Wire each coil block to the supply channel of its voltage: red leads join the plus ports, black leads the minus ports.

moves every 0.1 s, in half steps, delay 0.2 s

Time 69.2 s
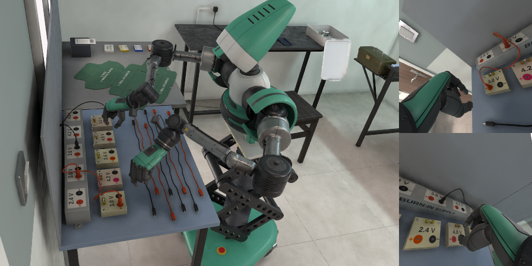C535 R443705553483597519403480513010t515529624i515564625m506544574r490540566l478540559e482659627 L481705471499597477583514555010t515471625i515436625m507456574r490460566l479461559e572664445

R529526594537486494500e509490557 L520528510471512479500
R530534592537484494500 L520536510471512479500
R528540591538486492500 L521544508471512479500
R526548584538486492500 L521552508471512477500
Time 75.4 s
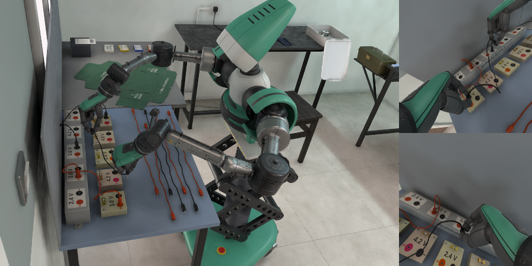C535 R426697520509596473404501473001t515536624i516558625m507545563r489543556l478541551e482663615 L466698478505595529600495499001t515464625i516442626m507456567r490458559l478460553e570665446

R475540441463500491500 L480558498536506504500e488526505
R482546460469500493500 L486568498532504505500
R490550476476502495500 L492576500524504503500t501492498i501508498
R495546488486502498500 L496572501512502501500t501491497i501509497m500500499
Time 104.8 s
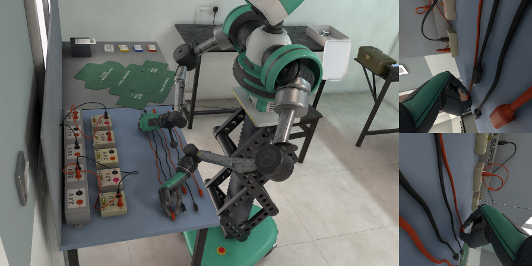C535 R470735592479561576404500473000t515536624i516558625m506544568r490540560l479540554e508668640 L508736470522562425596500528002t515466624i516442625m507456570r490460562l479461556e581667463

R484408504469494485500m500500497r500501498l500501498e492446573 L469406514532490520500i500505498r500499499
R476406504467494484500e499448570 L454402522532490520500
R470408502467494484500e501448563 L442404529532490520500
R466414503469494485500m500501498r499501499l500501499 L434414535529492517500
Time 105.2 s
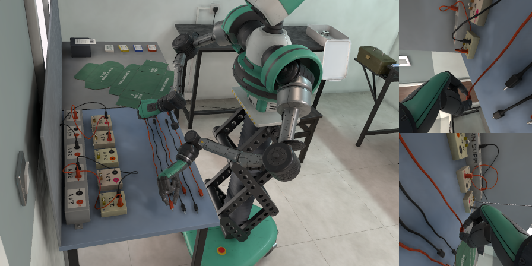C535 R468719592482577562405503468000t515536624i516558625m506544565r490541557l478541552e507657654 L503720472517578440594505534002t515466624i516443625m507456568r490459560l479460555e583660458

R462424502471494485500 L427422537529492517500e453496511
R460434501471494485500 L419432541529492517500e443500519
R456448500470494483500r500502499 L413446544530490519500
R454466501468494482500 L407464548532490520500
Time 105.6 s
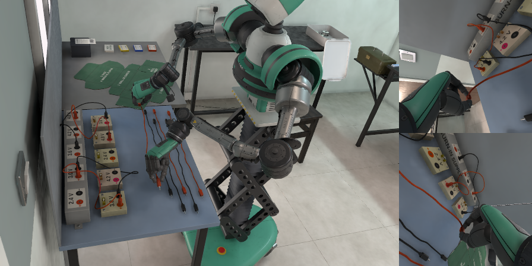C535 R461703592488590543407506463000t515536624i516558625m506545563r490542556l478542551e508648664 L489703480511590458591508541002t515466624i516443625m507456568r490459560l479460554e574659460

R452480501466494482500 L403478549533490522500t501494498m500500499r500499499l500499499
R452490501465494484500 L403490549533490522500t501493498i501506498m500500498r500499498
R451496503465494484500 L405498550531490521500t501492498i501507498m500500497l500499498
R454500501465494484500 L405500550531492521500t501491497i501509497r500499498l500499498
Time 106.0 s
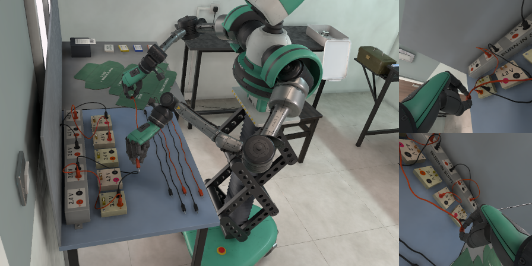C535 R452697591499598521410508457000t515536624i516558625m506545563r490543556l478542550e510645670 L470697490500598480586510550001t515466624i516443625m507456567r490458560l478459554e562663468

R454500501463494483500 L405500550533492522500t501490497i501510497m500499498r499499498
R452500501463492483500 L405502550533490522500i502510496m500499498l500500499e452504551
R451504503465492484500 L403506549533490522500t501490497r500500498e451500555
R452512501465494484500 L403510549533490522500l500500499e452498559
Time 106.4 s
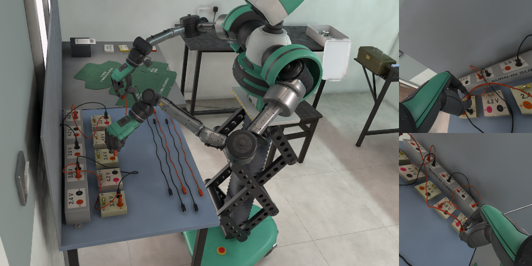C535 R443697590510599496413507451000t515536624i516558625m506545563r490543556l478542550e511645671 L450696502487599502581509557001t515465624i516443625m507455564r490457557l478458552e551665479

R454522501465494484500 L407516548533490522500
R456532500463494483500 L415522544533488524500
R463542500465494484500 L427530537531488523500
R469552499465494484500 L440538529531490521500
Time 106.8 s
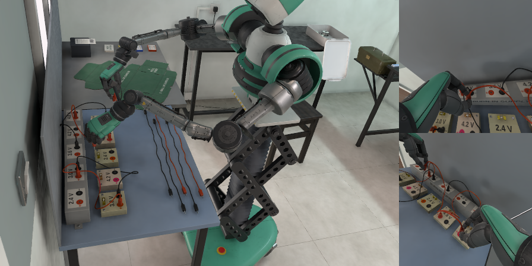C535 R434699590522594474416504446000t515536624i516558625m506545563r490543556l478542550e509649666 L430698513473593524576505565001t515465624i516443625m507455563r490457556l478458551e542664492

R479564500471494485500 L457544521528492518500
R485574502478496490500 L474552511521492514500
R491572502487498494500 L486550504512494510500
R498562501494500498500 L496544501
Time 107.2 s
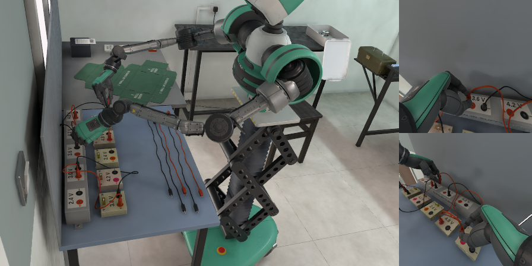C535 R428710589534582455419501441000t515536624i516558625m506545563r490543556l478542550e507658654 L418705519460582540571501570001t515465624i516443625m507455563r490457556l478458551e539665500

R502542501 L500528500t501493498i500506498
L502514501t501496499i500504499m500500501r500500501l501500501
Lm500501502r500500502l501501502
Lm500501503r500501503
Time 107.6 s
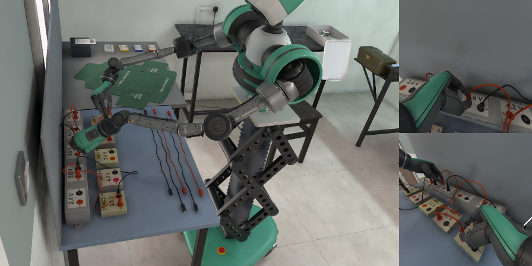C535 R428721589535580451419500441000t515536624i516558625m506545563r490544556l478542550e507662648 L416713520456579542570500572001t515465624i516442625m507455563r490457556l478458551e539666503

Ll500501502
hold
hold
hold
L502500499
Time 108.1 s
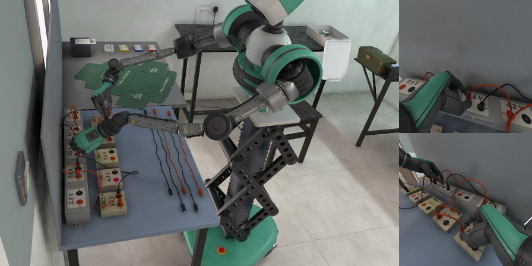C535 R428721589535580452419500441000t515536624i516558625m506545563r490544556l478542550e507661649 L416713520456580542570500572001t515465624i516442625m507456566r490458559l478460553e539666503

hold
R500500500
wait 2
R499500502 L499502502503500503500
R499502504498500499500 L499504502507500506500
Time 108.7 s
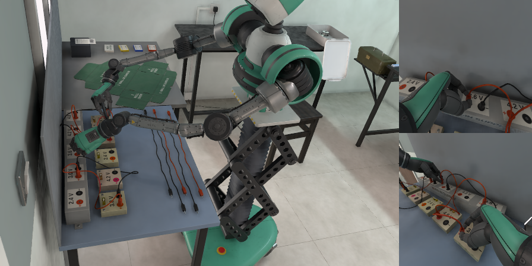C535 R428721589535580451419500441000t515536624i516558625m506545563r490544556l478542550e507661649 L417713519456580542570500572001t515465624i516442625m507456566r490458559l478460553e539666503

R499504504 L500506500
R500506500 L498506499
R501512498 L499512502
R501516498 L499514502
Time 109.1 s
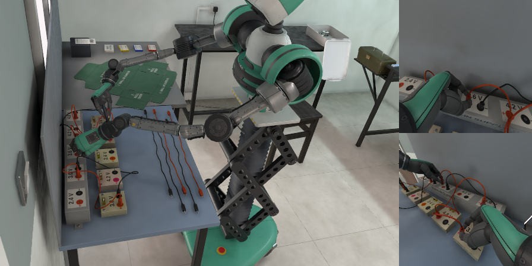C535 R427722590535580451419499441000t515536624i516558625m506545563r490544556l478542550e506662648 L416714520454577544570500572001t515465624i516442625m507456566r490458559l478460553e539667503

L502512501
hold
Lt500495498i501507498l501500500
Lt500494498i501508498
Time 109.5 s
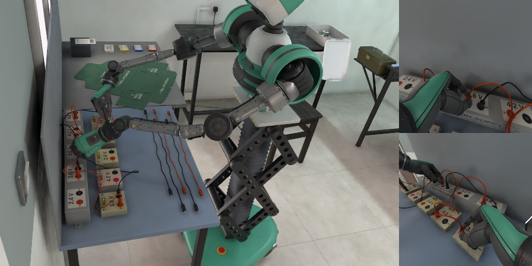C535 R427724589535580451419499441000t515536624i516558625m506545563r490544556l478542550e506662646 L417716520454577544570500572001t516465624i516442625m507456566r490458559l478460553e539667504

Lt500492498i501509497m500499499r500499499l500499499
Rt502520492i504480491m500500501r500499501l501499501 Lt501484495i503516494
R502506501t504532485i506469484 Lt503472488i506527486
R500508500t504535482i504465480 L500504500t504465482i507534480m500500499r500500499
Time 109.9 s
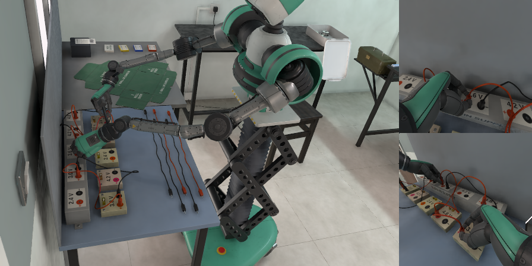C535 R427724589535580451419499441000t515537624i519558626m506545563r490543556l478542551e506662646 L416716520454577544570500572001t516465624i516443625m507455565r490458558l478459553e539667504

R500508500l500501500 L501506498l501500499
R500512500 L499510498m500500498r499500498
R500516500m500500499r500501499 L499516498i507534480
R500520500t507534482 L498520499500500500500t504466482r500499499
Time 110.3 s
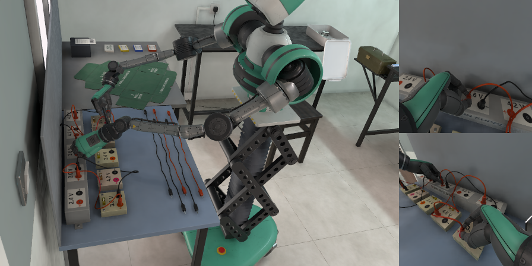C535 R427725590535580451419499441000t512538623i517557625m506545563r490543557l478542551e506662645 L417717520454577544570500572000t515464623i516444625m507455564r490458557l479459552e539667504

R501526502 L501526498
R502530501 L499528498
R500532500 L499528498
R500532500 L498526499
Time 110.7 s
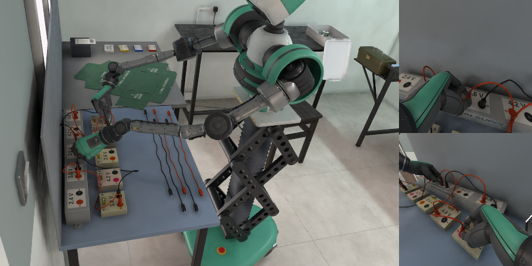C535 R427726590535579450419498441000t513538623i517558625m506545562r490543556l478542551e505662643 L417718520453576545570501571000t516463623i516444625m507455563r490457556l479459552e539667505

R499526502
hold
hold
R499518502 L499518498
R500508500 L498512499
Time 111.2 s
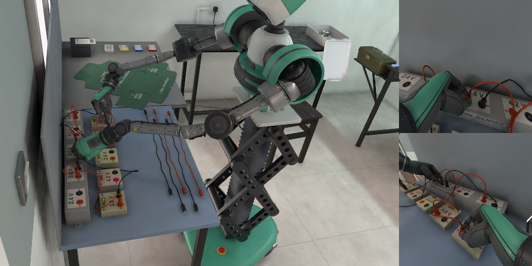C535 R427727590535579450419498441000t513538623i517558625m506545562r490544556l478542551e505662641 L417719520453576545570501571000t516463623i516443625m507455563r490457556l479459552e539667505

R500500500 L498504499
R500492500e504496524 L498498499
R499492502e501494517
L500498500
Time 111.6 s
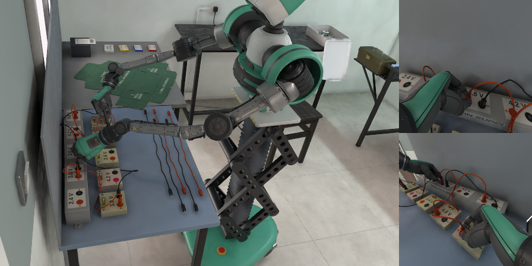C535 R428726590535580451419500441000t512538623i517558625m506545562r490544556l478542551e506662645 L417718520454577544570500572000t516464623i516444625m507455563r490457556l479459552e539668504

hold
R498494501 Lt504468485i507532483l500499499
Lt503475490i505525488m500499499r499499499
R500498500500500500500 Lt502478492i504522490r499500499
L500500500i504523490
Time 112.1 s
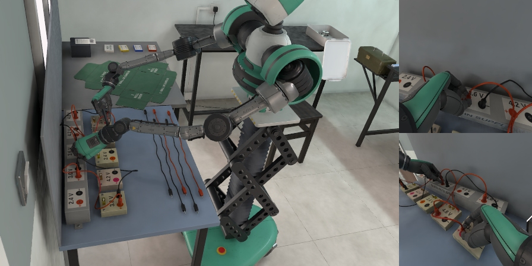C535 R428726590536580451419500441000t511538623i517558625m506545562r490544556l478542551e506662646 L417718520454577544570500572000t515464624i516444625m507455563r490457556l478458551e539668504

Lm500501500
hold
R500500500
hold
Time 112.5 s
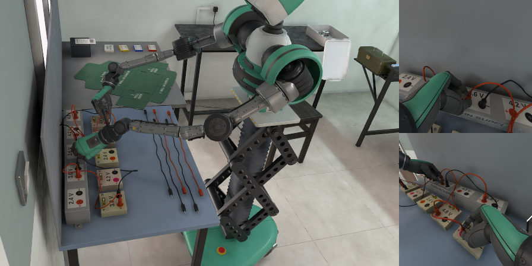C535 R428726590536580451419500441000t511539623i517558625m506545562r490544556l478542551e506662646 L417718519454577544570500572000t515464624i518444626m507455562r489457556l478458551e539668504

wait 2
R500498500t509533483
R499496502t507523490i504475488m500499503r500498502l501499502 Lt501485495i501515494m499501503r500501502l500501501
R498494501499500502500t505504499i500493497m500499504r500496505l500499503 Lt500498498i499501498m499501508r501503505l501502505
Rt504492501i498505500m500499510r500499506l501498507 Lt500505500i498493500r500501506l501503506
Rt505491501i499507500m500499506r500499505l501498506 Lt500506500i499492500r500501505l501502507
Rt504492501i499507500m500500505r500500504 Lt500506501i499492501m500500502l500501504
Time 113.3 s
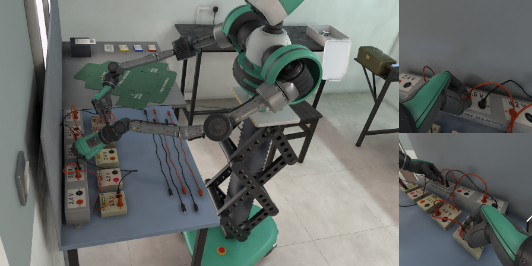C535 R428726590535580451419500441000t511537624i516558625m507544566r490541559l478541553e506662646 L416718520454577545570500572001t515466624i516442625m506457568r490459559l478459554e539668504

Ri499504500m500500503r500500504l500499502 Lt500503500i499497500m500500502r500500502
Rt500499500i500501500r500500505 Lt500501500m500500502r500500502l500500501
Rt499501500i500499500m499500502r500500505l500500501 Li500501500m500500502r500500502
Rm499500502r500500504 Lm500500502r500500502
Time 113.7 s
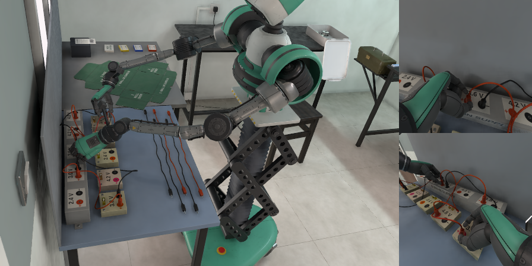C535 R427725590535580451419499441011t516528625i515565625m507544573r490541564l479539559e506662646 L416718520454577544570500572011t515471624i515435625m506456571r490459563l478461559e539668504

R499494502 L502496499m500500502
R495468509 L508480494t500499500
R492440514502500501500m500500501 L514462487498500499500r500501501
R495418517509502505500r499500500 L523448484491504495500
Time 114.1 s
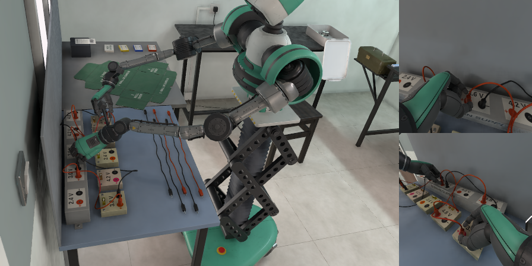C535 R427724590535580451419499441010t515529624i515565625m506543575r490540569l479539560e506661647 L417718519454577544570500572011t515471624i515435626m506456574r490459565l478461559e540668503

R503416520520504510500m501500500r500500498 L534444485482506489500
R515430519529506515500m500500499 L543454487474508482500
R527452516533506516500r500500498 L550470492468510480500
R535474516533506516500r500500498 L561484490466512480500
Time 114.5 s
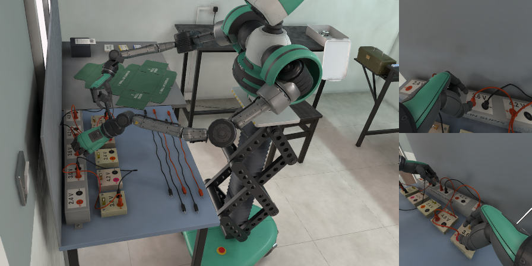C535 R426709594530586458418501443010t515529625i515564625m506543575r490540568l479539560e508654661 L422708516459583539571503570010t515470624i515436626m506456574r490460566l478461559e544669496

R540486520533506516500e522460554 L572492487465510477500e525502457
R545494523535506516500 L582496484465510477500e529500456
R547496524534506518500 L586496483465510477500e531500457
R549496524534506518500 L587498486467512478500
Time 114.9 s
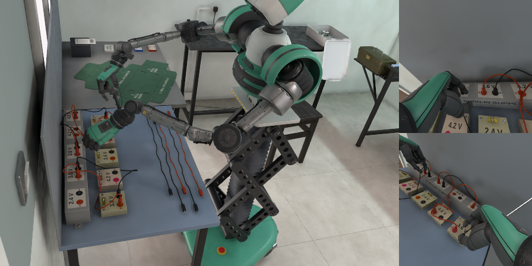C535 R433705599518596479415505447010t515529625i515564625m506543574r490540566l479539560e513646672 L436705513473594520577508564010t515470624i515436626m506456574r490460566l478461559e549670488

R549500526535506516500 L589500486467510478500
R545500525535506516500 L587500486467510478500
R545500525535506516500 L585502485465510477500
R547502526535506516500 L585504485465510476500
